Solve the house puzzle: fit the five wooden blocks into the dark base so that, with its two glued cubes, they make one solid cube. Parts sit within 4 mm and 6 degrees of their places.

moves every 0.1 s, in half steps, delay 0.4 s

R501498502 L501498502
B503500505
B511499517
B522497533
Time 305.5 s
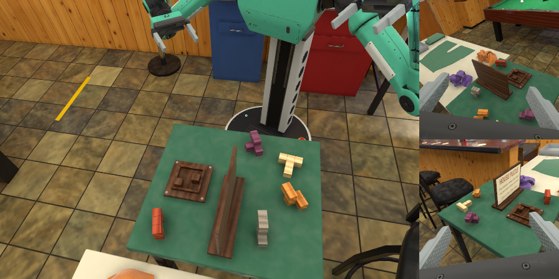C551 R468635461545529416413494451110e435681577 L578590401421534448460536584110e654656410

L499502496 B533497549
B541497561
B545497568
B547496571
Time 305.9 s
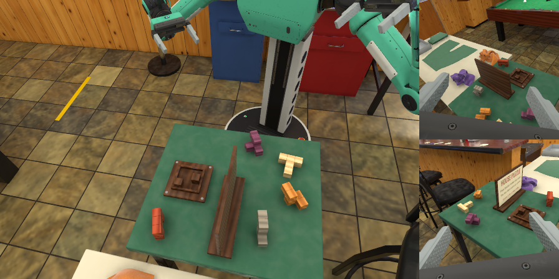C551 R469635454549529418415494447110e431681567 L582590399424533444456536582110e658656411

B545497569
B541497562
B533498550
B523498536
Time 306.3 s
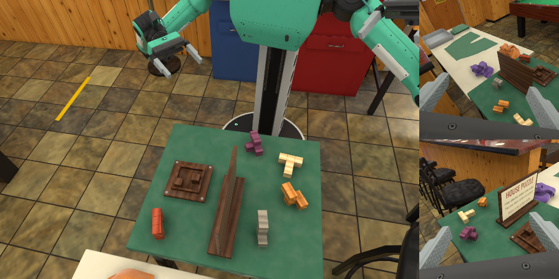C551 R475636425562529427425494434110e421681537 L595591388434534433443536574110e667656413

B512499519
hold
hold
hold
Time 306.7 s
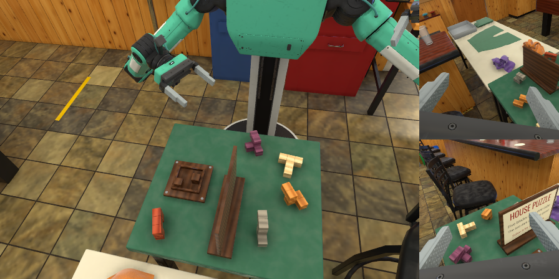C551 R488636396574529439438494422110e414681492 L612591381446534423431536563110e680656419

hold
hold
hold
hold
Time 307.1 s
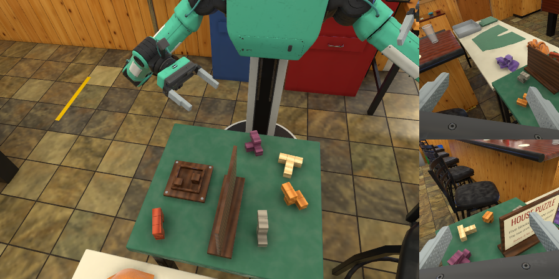C551 R489635396574529440438494422110e414680489 L613590383447533422430536562110e681656420

R500498504
R498500498
R496508484504504500500
R490522462512510498500e494488484
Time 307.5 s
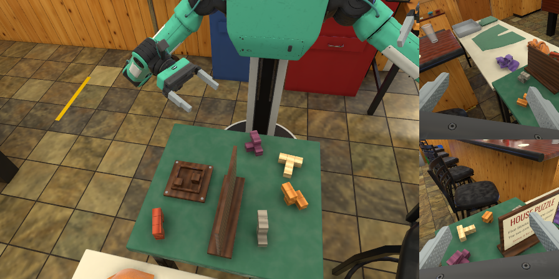C551 R489635395574529440438494422110e414681489 L613590382447534422430536562110e681656420

R484536438518518498500e490478476
R474552416522524500500e488472468
R466568402524530502500e486466462
R454584394526536504500e484460460
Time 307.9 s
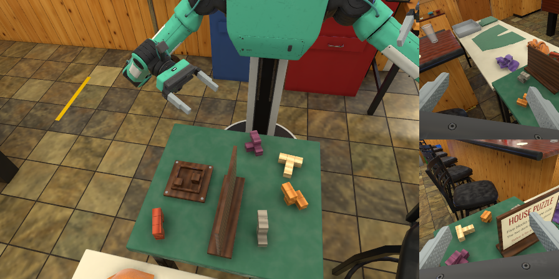C551 R488637391572531438436497423110e414680487 L613590382447534422430536562110e681656420

R442592394526540508500e484456460
R428596400524542512500e484452460
R416596410520544514500e484452464
R408590422516542516500e486454468
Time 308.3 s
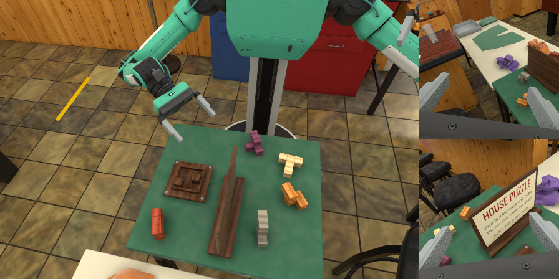C551 R481651371559543431422509438110e411673480 L613590382447534422430536562110e681656420

R408576438512538516500e488456474
R414560454508532514500e490462478
R430544468504524512500e494472484
R450526482502516510500e496482488
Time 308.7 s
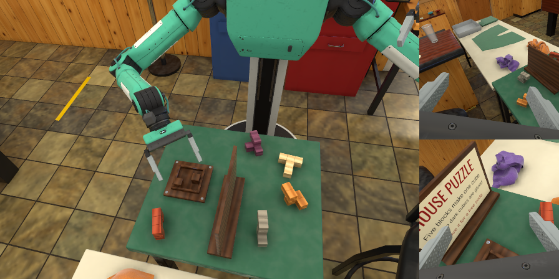C551 R468669353536557426408509462110e408666475 L613590382447534422430536562110e681656420

R474510492e500490492
R490502500500504502500
R500498502
hold
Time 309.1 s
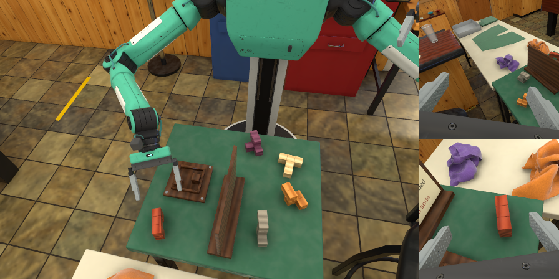C551 R452681344515563424402501481110e406658471 L613590382447534422430536562110e681656420

hold
hold
hold
R500496504
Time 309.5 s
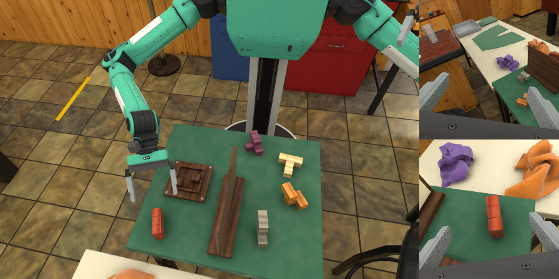C551 R450682343512563424401500484110e406657470 L613590382447534422430536562110e680656420

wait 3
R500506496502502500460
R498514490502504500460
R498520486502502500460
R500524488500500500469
